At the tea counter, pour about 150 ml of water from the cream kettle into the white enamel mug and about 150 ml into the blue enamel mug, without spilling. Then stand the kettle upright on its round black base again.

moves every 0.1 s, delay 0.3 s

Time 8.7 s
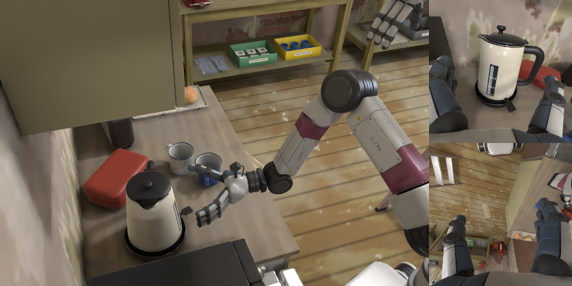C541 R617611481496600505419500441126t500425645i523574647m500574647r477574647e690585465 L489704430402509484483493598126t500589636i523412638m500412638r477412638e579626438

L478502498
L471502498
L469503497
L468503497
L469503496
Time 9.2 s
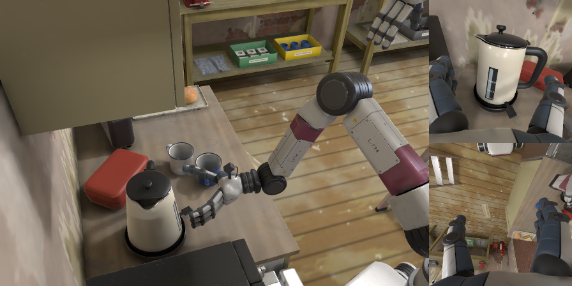C541 R617611481496600505419500441126t500425645i523574647m500574647r477574647e690585465 L483704429402509483483493598126t500589636i523412638m500412638r477412638e575628436

L471503495
L475502495t500498502i500503502m500503502r500503502
L481502497t500499501i500501501m500501501r500501501e491509497
L486501498t500492504i500504502m500504502r500504502
L492500499t500495504i500504503m500504503r500504503
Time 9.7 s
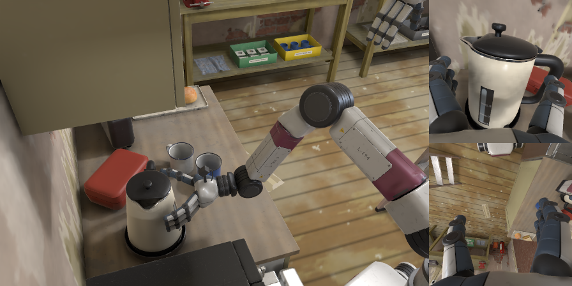C541 R617611481496600505419500441126t500425645i523574647m500574647r477574647e691585465 L467706427402509483483493598126t500589636i523412638m500412638r477412638e565633432

L496500499t500497503
L499499500t500498502i500503502m500503502r500503502
L500497500t500493504i500504503m500504503r500504503
L500496500i500504503m500504503r500504503
L500497500i500504503m500504503r500504503
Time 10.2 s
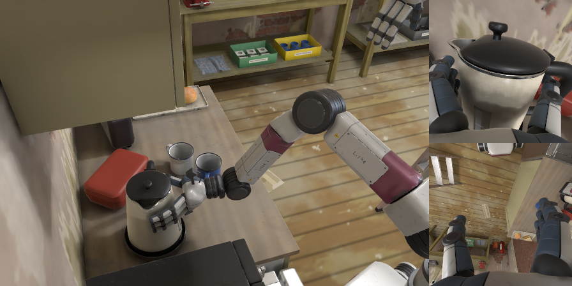C541 R617611481496600505419500441126t500425645i523574647m500574647r477574647e690586465 L460706426402509483483493598126t500585640i523417641m500417641r477417641e562636431

Lt500498501i500502501m500502501r500502501
Lt500492504i500505502m500505502r500505502
L500499499501500501500t500483506i500509503m500509503r500509503
Lt500473508i500514505m500514505r500514505
Lt500473506i500512504m500512504r500513504
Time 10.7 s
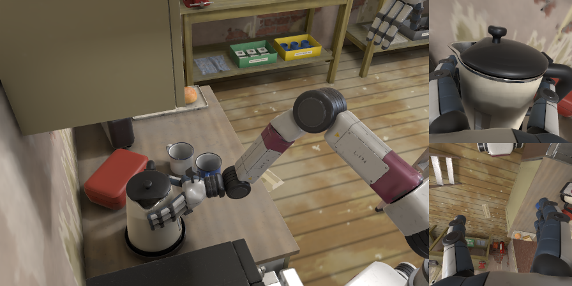C541 R617611481496600505419500441126t500425645i523574647m500574647r477574647e690586465 L460705426402509484483493598126t500579643i523421644m500421644r477421644e562635431

Lt500475505i500512504m500513504r500518506
Lm500514505r500520507
Lm500515505
Lm500514504r500519506
Li500507502m500513504
